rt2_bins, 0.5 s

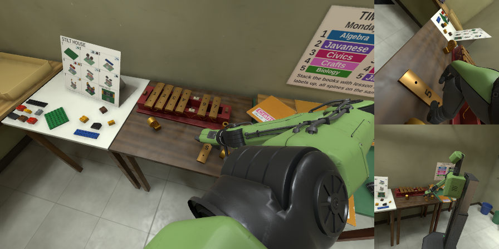R 312 -409 39, 10 -28 -96, 95 32 0, 29, tips 16 16 107, 16 77 108, 6 43 74, -10 40 66. Base. Head -46 53. Camera 102 -54 720, 42 -43 -80, -72 -70 0

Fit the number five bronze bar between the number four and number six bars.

0 128 128 94 128 128 128 178 128 128 128 128 128 128 128 128 128 128 128 128 128 128 128 128 128
